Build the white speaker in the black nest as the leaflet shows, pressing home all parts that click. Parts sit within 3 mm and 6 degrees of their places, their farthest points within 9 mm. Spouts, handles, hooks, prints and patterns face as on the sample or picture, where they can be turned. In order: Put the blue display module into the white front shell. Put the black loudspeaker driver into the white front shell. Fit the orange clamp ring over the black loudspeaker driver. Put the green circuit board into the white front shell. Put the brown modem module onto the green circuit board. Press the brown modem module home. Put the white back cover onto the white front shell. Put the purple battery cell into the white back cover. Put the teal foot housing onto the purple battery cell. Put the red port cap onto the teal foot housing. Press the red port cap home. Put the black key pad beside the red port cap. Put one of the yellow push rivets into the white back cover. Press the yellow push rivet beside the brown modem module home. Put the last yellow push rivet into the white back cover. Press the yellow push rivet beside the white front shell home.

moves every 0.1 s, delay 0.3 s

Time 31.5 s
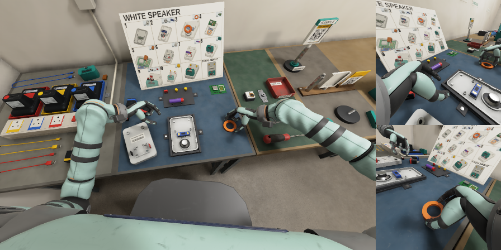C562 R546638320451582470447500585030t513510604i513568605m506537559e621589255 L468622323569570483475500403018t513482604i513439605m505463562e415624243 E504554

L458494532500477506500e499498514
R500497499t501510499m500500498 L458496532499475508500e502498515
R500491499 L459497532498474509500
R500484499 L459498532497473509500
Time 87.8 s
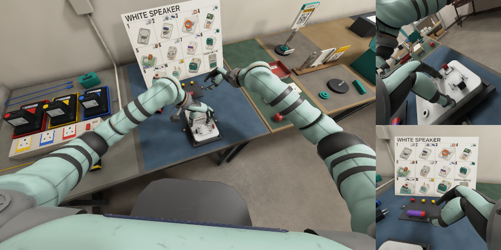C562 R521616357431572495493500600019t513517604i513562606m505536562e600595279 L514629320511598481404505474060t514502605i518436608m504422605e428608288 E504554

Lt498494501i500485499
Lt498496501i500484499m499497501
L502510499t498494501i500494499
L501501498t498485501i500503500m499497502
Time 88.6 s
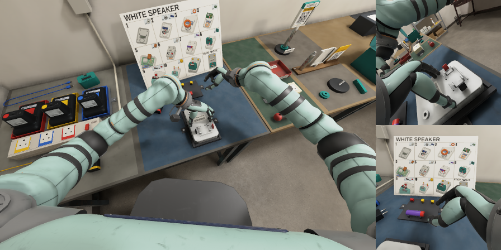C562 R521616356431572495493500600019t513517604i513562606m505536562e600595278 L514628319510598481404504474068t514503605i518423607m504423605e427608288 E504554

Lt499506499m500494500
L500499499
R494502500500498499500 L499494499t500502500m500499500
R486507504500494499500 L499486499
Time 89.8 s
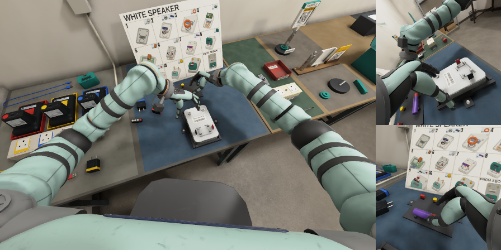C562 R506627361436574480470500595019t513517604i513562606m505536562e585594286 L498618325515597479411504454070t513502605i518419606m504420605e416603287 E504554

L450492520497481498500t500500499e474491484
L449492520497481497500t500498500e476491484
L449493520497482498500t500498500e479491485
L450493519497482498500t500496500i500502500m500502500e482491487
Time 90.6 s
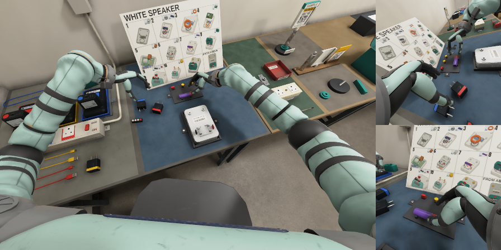C562 R505628361436574480470500595019t513517604i513562606m505536562e583595287 L453611344534592484451503413060t513497605i518424606m504425605e391596273 E504554

L450502519499481497500i500498500e495498493
L450503519499481497500e497499496
L450504519499481497500t500501500
L450504519500481497500
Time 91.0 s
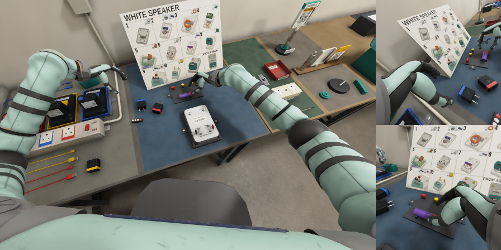C562 R505628361436574480470500595019t513517604i513562606m505536562e583595287 L431611353543590492478502403061t513497604i518424605m504423605e386594267 E504554

L450504519500481497500
L451504519500480496500
L451504519501480497500
L451504519501481497500
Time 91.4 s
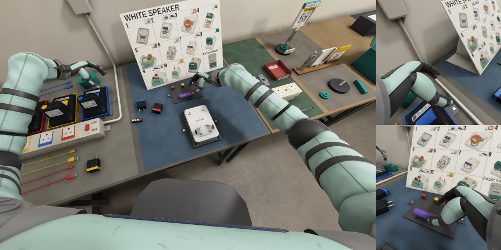C562 R506628361436574480470500595019t513517604i513562606m505536562e583595287 L408613363549587504506501400062t513498604i518423606m504423605e384592266 E504554

L453505519501481497500
L455507518501482498500
L464509514501485498500
L478512509501490499500
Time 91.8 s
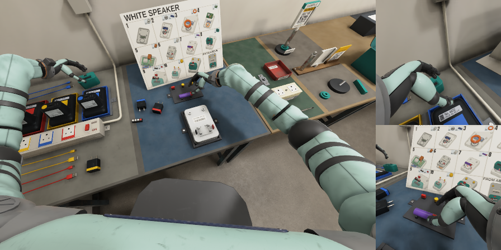C562 R506628361436574480470500595019t513517604i513562606m505536562e583595287 L386615372552583519535500406062t513498604i518423606m504423605e385590269 E504554

L490511504501495501500
hold
hold
L502498499
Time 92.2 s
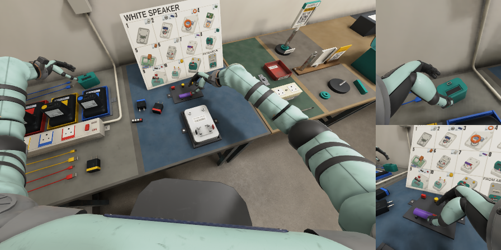C562 R506628361436574480470500595019t513517604i513562606m505536562e583595287 L372620378550581530552499414062t513498604i518423606m504423605e387588275 E504554

L502498499500500500500
hold
hold
R502498499 L501498499
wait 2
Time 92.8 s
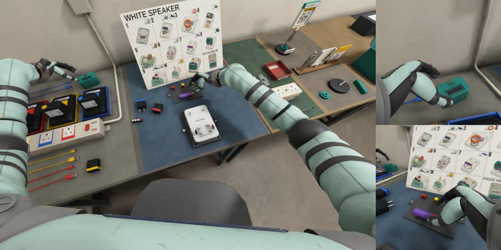C562 R506628361436574480470500595019t513517604i513562606m505536562e583595287 L372621378549582530552500415062t513498604i518423606m504423605e388589276 E504554

hold
R495506496
R489514493
R487515493
R489512494
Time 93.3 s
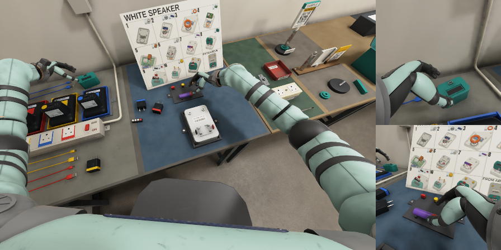C562 R506628361436574480470500595019t513517604i513562606m505536562e583595287 L372621378549582530552500415062t513498604i518423606m504423605e388589276 E504554

R494506496
R499501498
hold
Rt500503500i500496500
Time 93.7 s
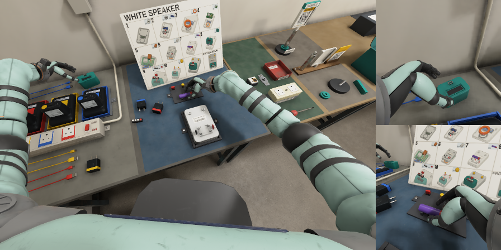C562 R501634359436574480470500595019t513517604i513562606m505536562e579598286 L372621378549582530552500415062t513498604i518423606m504423605e388589276 E504554

Rt500508500i500491500
Rt500512500i501487500
Rt500507500i501492500
Rt500504499i500494498
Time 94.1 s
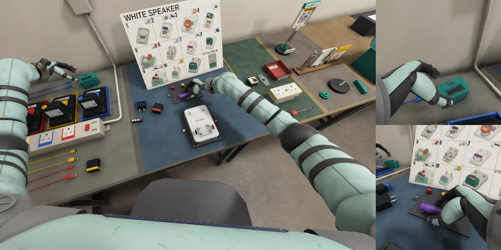C562 R500635359436574480470500595017t513519604i513561606m505536562e579598286 L372621378549582530552500415062t513498604i518423606m504423605e388589276 E504554

Rt501507498i501491497m500500497
R500497499t501509497i501491497
R500491499t501510497
R501484498t501509498i501493498m500500497
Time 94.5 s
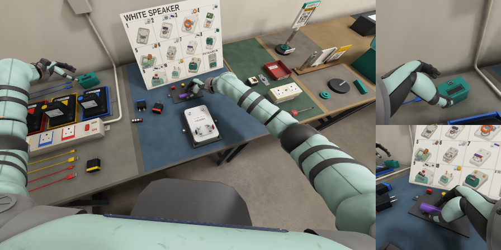C562 R500635359436574480470500595007t513525605i513552605m505536562e579598286 L372621378549582530552500415062t513498604i518423606m504423605e388589276 E504554

R501481498500499500500t501505499i501496499
R501482498t500504499m500500497
R500488499500500500500
Ri500496499
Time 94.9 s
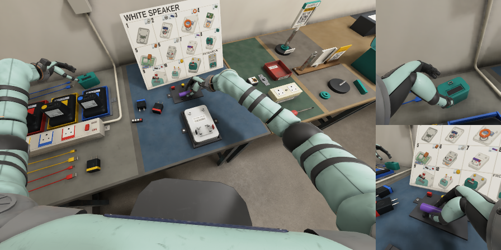C562 R500631359436574480470500595006t513526604i513552605m505537558e580597286 L372621378549582530552500415062t513498604i518423606m504423605e388589276 E504554

hold
hold
R505497489
R509495478
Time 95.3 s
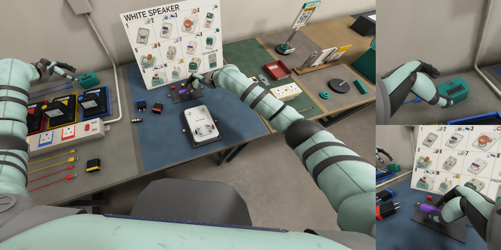C562 R500628359436574479469500595006t512525604i513552605m505537556e581595287 L372621378549582530552500415062t513498604i518423606m504423605e388589276 E504554

R514492467t501505499m500500501
R517491458500501500500t501506499i501494499
R519490453t501507498i501493498m500501500
R519490451t501508498i501492498m500501498
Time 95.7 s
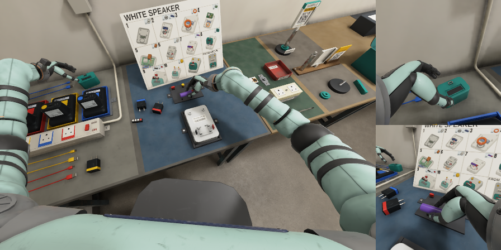C562 R502627352437575480469500595006t512525604i513552605m505537556e585597285 L372621378549582530552500415062t513498604i518423606m504423605e388589276 E504554

R519490451499500501500i501491497
R519490451t501509497m500500498
R519491453500500500500m500500498
R517494457500501500500t501510497
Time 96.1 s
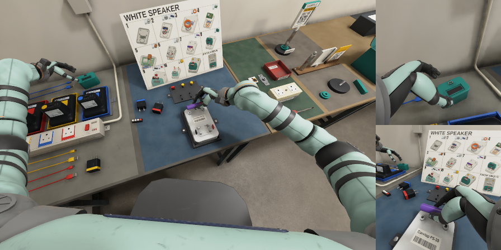C562 R510623333436575481471500596006t513526604i513552606m505537555e600599273 L372621378549582530552500415062t513498604i518423606m504423605e388589276 E504554

R512501469
R507507482
R503506492
hold
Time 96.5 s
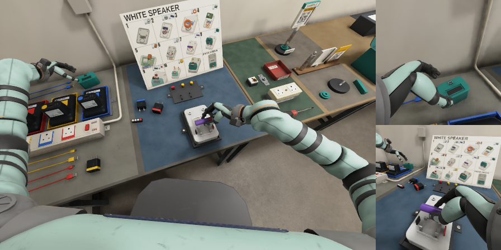C562 R517620314436575483473499596006t513526604i513552605m505537553e612600259 L372621379549582530552500415062t513498604i518423606m504423605e388589276 E504554

R501499499t501506498i501494498
Rt501504499i501496499m500500501
R501499498m500500502
R501501499m500500503
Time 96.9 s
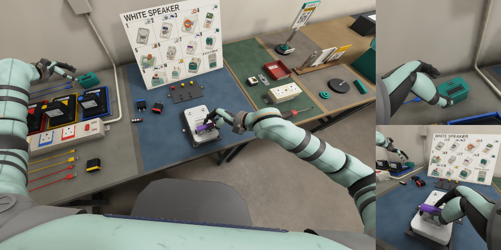C562 R518623311436574482473500596006t513526604i513552605m505537553e614600254 L372621379549582530552500415062t513498604i518423606m504423605e388588276 E504554

R500503499i500496499
R500504499
R501503499
R501502499
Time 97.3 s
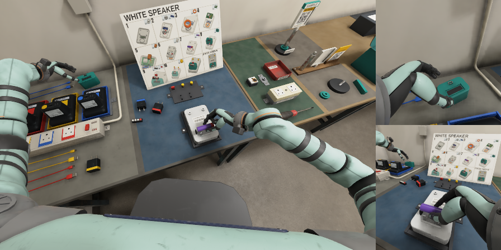C562 R518623311436575482472500596006t513525604i513552606m505537555e614600254 L372621379549582530552500415062t513498604i518423606m504423605e388589276 E504554

R501502499
R500501499
hold
R501499499
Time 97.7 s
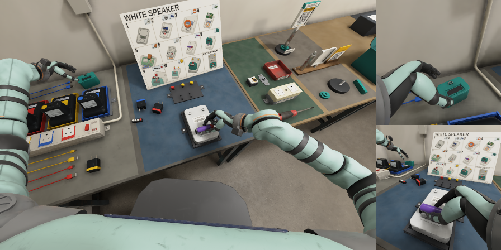C562 R518625311436574482472500596007t513525604i513552606m505537556e613601253 L372621379549582530552500415062t513498604i518423606m504423605e388589276 E504554

hold
Rt500503499i501497499
Rt500501500i500499500
Rt500499500i500501500
Rt500499500
Rt500498500i500502500
Rt500498500
hold
Ri500502500m500500502
R501498499m500499503
R501495499m500499504
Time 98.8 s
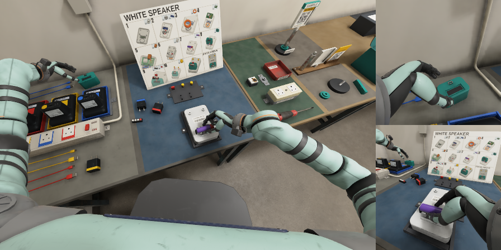C562 R518626311436574482472500596011t513523604i513555606m505537556e613602253 L372621379549582530552500415062t513498604i518423606m504423605e388589276 E504554

R501493499m500499503
R500494499m500500502
Rm500500502
hold
Rt500502500i500496499
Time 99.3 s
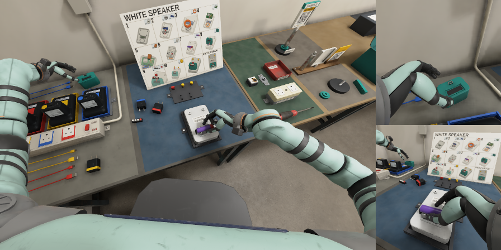C562 R519624311436575482472500596011t513523604i513557606m505536560e613601254 L372621379549582530552500415062t513498604i518423606m504423605e388589276 E504554

Rt500504500i500494499
Ri500494500
Rt500503500
Rt499503500i500496500
Rt499503500i500498500
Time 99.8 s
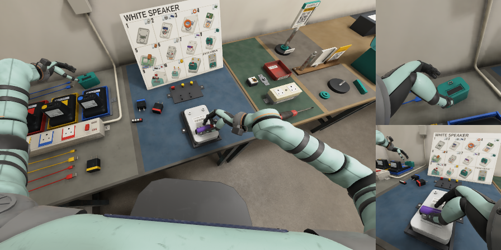C562 R518624311436575482472500596007t513525604i513553605m505536562e613601254 L372621379549582530552500415062t513498604i518423606m504423605e388589276 E504554

Rt500502501i500499500
Rt501507498i502491497m500500499
R501499499t502514494i503483493m500500498
Rt502520491i504478490m500500497
Rt501515493i503483492m500500497
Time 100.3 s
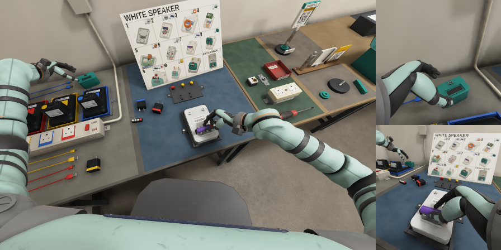C562 R518624311436574482472500596003t513527605i513551606m505536562e613601254 L372621379549582530552500415062t513498604i518423606m504423605e388589276 E504554

R501501499t501516494i503482492m500500497
R501502499t501516493i504481491m500500497
R501505498499500500500t501518492
R501507498i504480490m500500498e497505497
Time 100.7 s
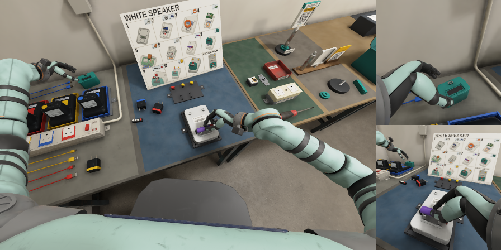C562 R518624311436574482472500596000t514531603i514547605m505536559e614601254 L372621379549582530552500415062t513498604i518423606m504423605e388589276 E504554

R501508498t501519491i504479489m500500498
R501508498t501520491i504478488
Rt501521490i505477487m500501498
R500507498i504476486
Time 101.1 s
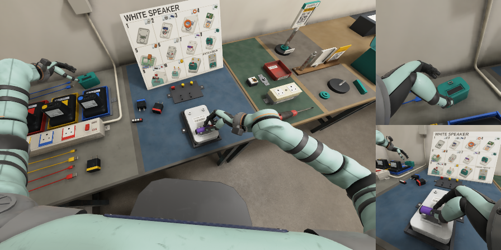C562 R518625311435574481472500596000t514532603i514547605m505536556e613601253 L372621379549582530552500415062t513498604i518423606m504423605e388589276 E504554

Rt501522489i504475486
R500506498
hold
hold
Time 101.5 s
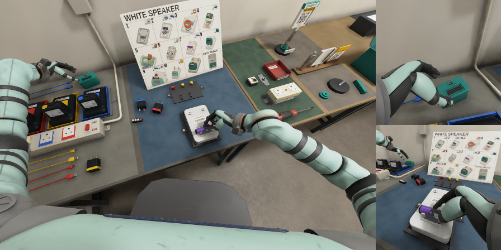C562 R518626311435574481472500596000t515532603i515547605m505537554e613602253 L372621379549582530552500415062t513498604i518423606m504423605e388589277 E504554

R500502498t500520491i503478488 L504504502
R500499498t499508497i501490495m500499502 L508510505
R500498498t498495501i499504500m500499504 L512515507
Rt497490501i498510500m500499507 L513517506
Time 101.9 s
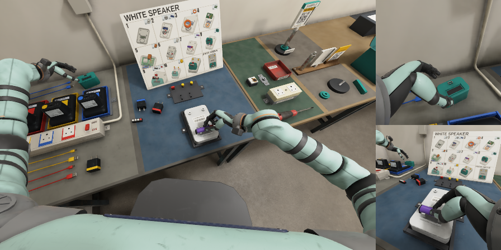C562 R519626311435574481472500596000t515532603i515547605m505537554e613602253 L372621379549582530552500415062t513498604i518423606m504423605e388589277 E504554

Rt497488502i498511501m500500506 L511514505
L508509503
Rt500497500i500503500m500500502 L504504501
Ri500499500m500500501
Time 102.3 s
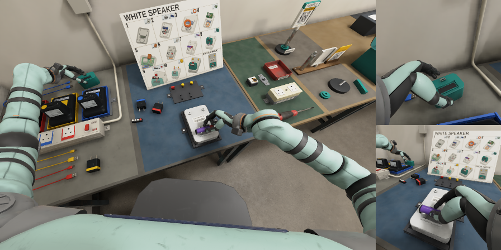C562 R518625311436574481472501596005t513527604i513553605m505536559e613602253 L376629382549582530552500415062t513498604i518423606m504423605e391591279 E504554

Ri500499500
hold
hold
hold
L502498499
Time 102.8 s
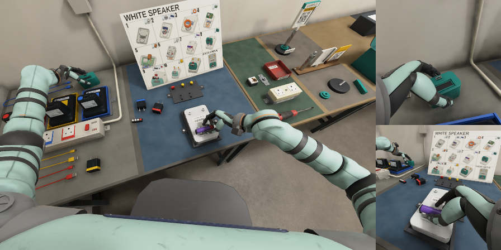C562 R518625311436574481472501596012t513522604i513557605m505536562e613602253 L378631383549582530552500415062t513498604i518423606m504423605e393592280 E504554

L502498498
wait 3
R502491499 Lt500493500i500504500m500506500
R505483500500502500500 Lt500488500i500510500m500511500
R518480505500509501500 Lt500488500i500510500m500512500
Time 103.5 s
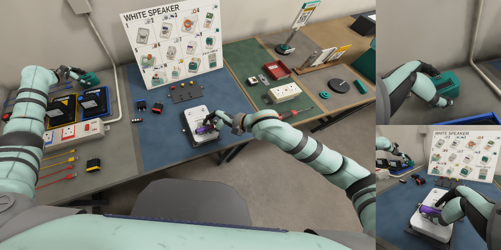C562 R518625311436574481472501596012t513522604i513557605m505536562e613602253 L378631383549582530552500415062t513498604i518423606m504423605e393592280 E504554

R533481510500517503500t500497500i500503500 Lt500495500i500510500m500505500
R543482512500522504500 Lt500501500i500499500m500501500
R548483513500524504500i500503500 Lt500491499i500504499m500503499
R550483514500525504500 Lt501480497i500509498m500506498
